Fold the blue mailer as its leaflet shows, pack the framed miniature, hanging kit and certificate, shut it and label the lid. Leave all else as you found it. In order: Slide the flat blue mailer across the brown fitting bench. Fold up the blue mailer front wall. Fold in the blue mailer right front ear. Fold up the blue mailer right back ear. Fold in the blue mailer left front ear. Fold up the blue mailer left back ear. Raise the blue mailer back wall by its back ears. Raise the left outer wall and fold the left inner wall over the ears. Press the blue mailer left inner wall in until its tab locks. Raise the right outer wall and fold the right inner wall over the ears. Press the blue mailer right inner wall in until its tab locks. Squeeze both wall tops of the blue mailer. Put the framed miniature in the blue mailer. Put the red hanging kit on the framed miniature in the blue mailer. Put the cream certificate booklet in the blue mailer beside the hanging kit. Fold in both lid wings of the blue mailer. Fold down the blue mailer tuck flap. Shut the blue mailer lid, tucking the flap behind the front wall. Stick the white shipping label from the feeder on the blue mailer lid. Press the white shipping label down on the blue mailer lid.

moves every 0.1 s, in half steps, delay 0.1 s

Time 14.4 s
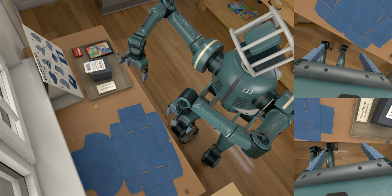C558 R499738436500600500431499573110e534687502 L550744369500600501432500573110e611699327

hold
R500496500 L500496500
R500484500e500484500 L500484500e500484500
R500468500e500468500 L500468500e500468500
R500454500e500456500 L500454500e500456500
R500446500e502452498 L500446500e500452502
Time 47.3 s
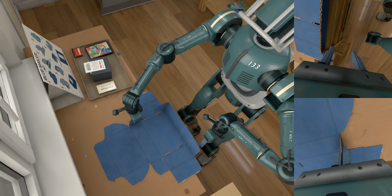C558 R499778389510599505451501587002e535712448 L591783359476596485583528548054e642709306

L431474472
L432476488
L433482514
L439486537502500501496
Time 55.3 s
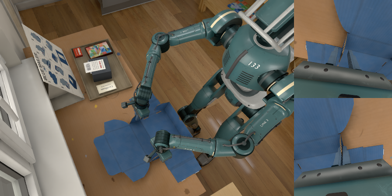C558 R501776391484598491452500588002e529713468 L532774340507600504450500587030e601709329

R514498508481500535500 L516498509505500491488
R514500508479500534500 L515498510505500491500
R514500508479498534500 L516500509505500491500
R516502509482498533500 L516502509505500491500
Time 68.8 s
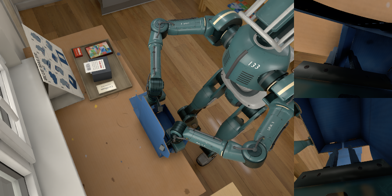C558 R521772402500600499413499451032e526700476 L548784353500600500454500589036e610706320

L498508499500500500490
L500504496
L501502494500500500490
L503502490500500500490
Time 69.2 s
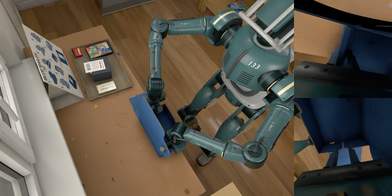C558 R522772402500600499413499451032e526700476 L548785353500600500454500589027e611707320

L504502489498500499490
L503502490496498498490
L504504493496498498490
L501504494497500496492
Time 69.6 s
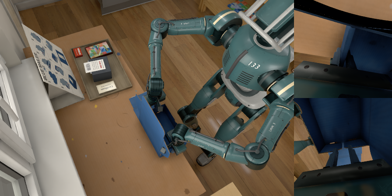C558 R522772402500600499413499451032e526700476 L549785351499600501454498589017e613707318

L501504498497500496493
L498504499496500498495
L497504501498498499495
hold
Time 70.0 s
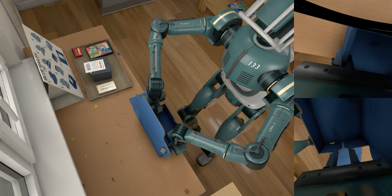C558 R521772402500600499413499451032e526700476 L549785351500600500455500589009e612707318

hold
L497508501500498500507
L498514499e496500503
R502502501 L498518499
R501488503502504496516 L498522499
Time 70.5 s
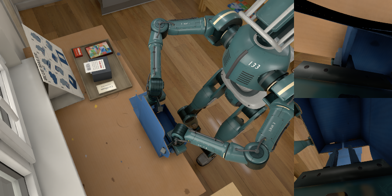C558 R522772402500600499413499451032e526700476 L549785351500600500454500589009e612706319

R498472508498524487500
R492458514494546478500 L500518500501498498490
R489464524492558473500 L500512500501500498500
R489478533493560471500 L500506500
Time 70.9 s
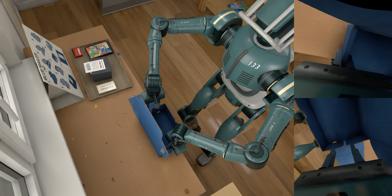C558 R521766404507600497406506466048e525699479 L549785351500600499454500589009e612706319

R491496541493560471500e505506562
R490506547492560473500
R490510552492558473500
R492512553492558473500
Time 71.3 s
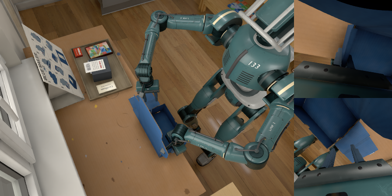C558 R520764411522597486403522502048e527700493 L549785351500600500454500589009e612706319

R492510553492558473500
R492510553492558473500
R490512552493558471500
R491512550493558471500
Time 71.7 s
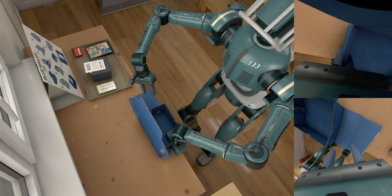C558 R518766424531589467421544544048e532704509 L549785351500600500454500589009e612706319

R492514548492558473500
R492522548493556476500
R495550547496538482500e529504543
R497572546499520490500
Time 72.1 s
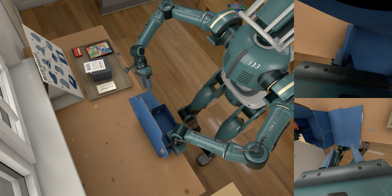C558 R516770434530581449456559567048e539705523 L549785351500600500454500589009e612706319

R497556530
hold
R500502500
hold
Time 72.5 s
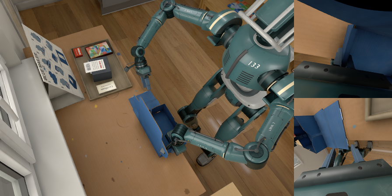C558 R516780441528579445465562570048e542707526 L549785351500600500454500589009e612706319

R501502498
R506516489
R511532479
R515540476
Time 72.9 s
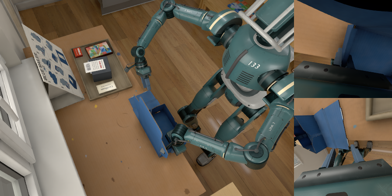C558 R516781440528579445464561570048e541707526 L549785351500600500454500589009e612706319

R514536478
R511520483
R506496489
R502468492
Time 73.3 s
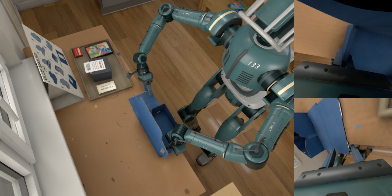C558 R520788436528579446464561570048e540711522 L549785351500600500454500589009e612706319

R502448492504498502500
R501440485505498503500
R501440478507500504500e489470494
R497444469507500504500
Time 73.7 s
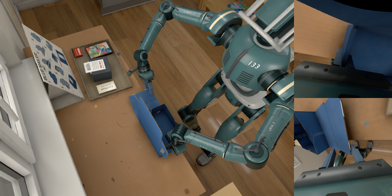C558 R520780434528580447463560571048e540707523 L549785351500600500454500589009e612706319

R495450463509500505500
R493454458509500505500
R495458454509500505500 L502504501
R498462449507500504500
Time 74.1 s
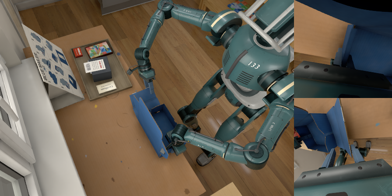C558 R519769428525584452462554575048e536703519 L549785351500600500454500589009e612706319

R499466447507498504500
R503472445507498504500
R504476443507500504500
R507482440507500504500
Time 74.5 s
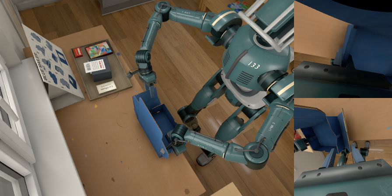C558 R519760416522588458459548578048e531700509 L549785351500600500453500589009e612706319

R512486440505500503500
R519494440505500503500e484488441
R523500442e487488440
R522504448504500502500e490494447
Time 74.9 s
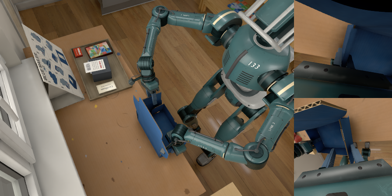C558 R522757404520590462458543580048e527698497 L549785351500600500454500589009e612706319

R520510459505502503500
R519518465505500503500
R517524468505500503500
R511536476507500504500
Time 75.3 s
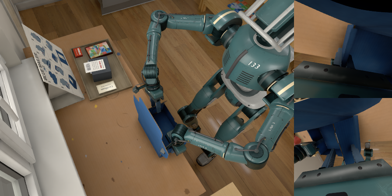C558 R526759394518592465458539582048e526697487 L549785351500600500454500589009e612706319

R508542486509500505487
R502532496510500503500
R499514502510500503479
R498506504511500506500
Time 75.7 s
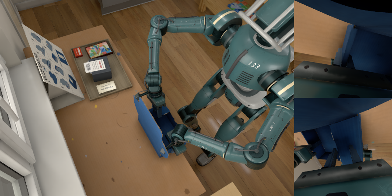C558 R527765391515595471457533584035e526699480 L549785351500600500454500589009e612706319

R496508507516500509482
R494510515523500512500
R491508516527500513500
R494506511520500509500
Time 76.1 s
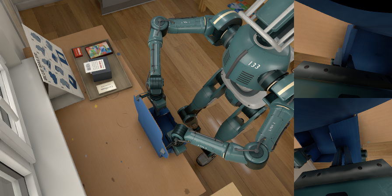C558 R527766393509598482455520587007e526697476 L549785351500600500454500589009e612706319

hold
hold
R493502508504498502514e498488499
R490502515507498504527e500488500
